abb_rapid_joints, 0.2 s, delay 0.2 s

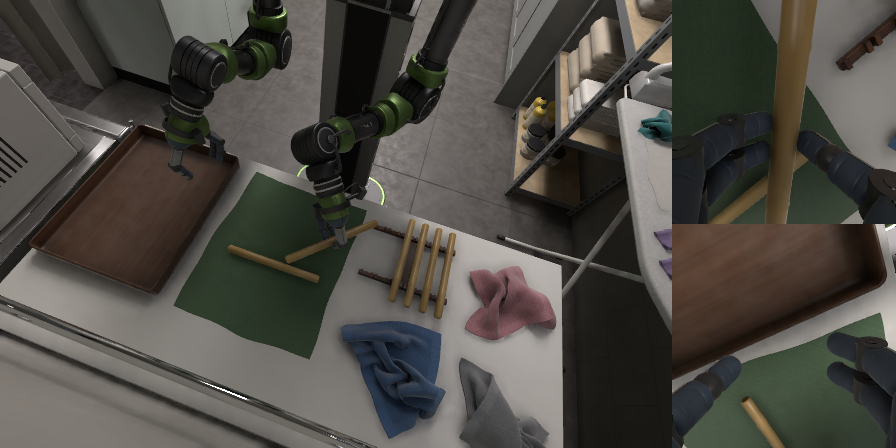R joints -3 -2 124 -15 -84 -160, 482 -227 999, 0 0 -100, -94 35 0, 60, tips 0 -39 145, 12 38 147, -12 38 147. L joints -27 4 103 -49 -87 -113, 522 118 938, 15 15 -98, 68 70 21, 16, tips 0 17 145, 12 -16 146, -12 -16 146. Torso joints 709. Base. Camera 864 177 1628, -48 -8 -87, -32 94 9
T_ROB_R: MoveAbsJ [-3.1,-2.2,124.0,-14.8,-84.5,-160.3], vmax, fine, tool0;
T_ROB_R: g_MoveTo 59.6;
T_ROB_R: Set_thumb [0.0,-38.9,145.4];
T_ROB_R: Set_index [11.5,37.8,146.5];
T_ROB_R: Set_middle [-11.5,37.8,146.5];
T_ROB_L: MoveAbsJ [-27.2,4.2,102.5,-49.0,-87.4,-113.4], vmax, fine, tool0;
T_ROB_L: g_MoveTo 15.8;
T_ROB_L: Set_thumb [0.0,17.0,144.9];
T_ROB_L: Set_index [11.5,-15.9,146.4];
T_ROB_L: Set_middle [-11.5,-15.9,146.4];
Set_torso [708.9];
Set_base [0.0,0.0,0.0];

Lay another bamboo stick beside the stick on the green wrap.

T_ROB_R: g_MoveTo 59.8;
T_ROB_R: Set_thumb [0.0,-39.2,144.9];
T_ROB_R: Set_index [11.5,37.9,146.5];
T_ROB_R: Set_middle [-11.5,37.9,146.5];
T_ROB_L: MoveAbsJ [-30.1,4.9,100.6,-43.9,-76.2,-122.1], vmax, fine, tool0;
T_ROB_L: g_MoveTo 1.3;
T_ROB_L: Set_thumb [0.0,6.6,141.1];
T_ROB_L: Set_index [11.5,-7.6,143.3];
T_ROB_L: Set_middle [-11.5,-8.6,143.7];
Set_base [0.0,0.1,0.0];
